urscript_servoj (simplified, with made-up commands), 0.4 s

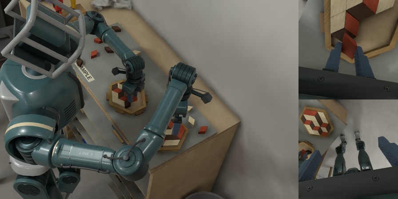R joints 104 19 -75 80 -80 111 -115, 476 -69 396, 0 0 -100, 0 -100 0, 110. L joints 29 61 -49 125 -119 93 22, 336 266 75, 0 1 -100, 51 86 1, 26. Torso joints 503. Base. Camera 319 -927 1527, 5 63 -77, 100 3 8
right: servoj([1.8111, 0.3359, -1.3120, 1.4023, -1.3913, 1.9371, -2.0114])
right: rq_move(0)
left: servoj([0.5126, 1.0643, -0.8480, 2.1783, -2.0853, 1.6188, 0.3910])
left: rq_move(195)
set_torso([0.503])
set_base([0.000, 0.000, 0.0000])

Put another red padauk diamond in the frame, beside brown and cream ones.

left: servoj([0.5307, 0.9604, -0.8704, 2.1699, -2.1331, 1.6806, 0.5516])
left: rq_move(206)
set_base([0.000, 0.000, 0.0003])
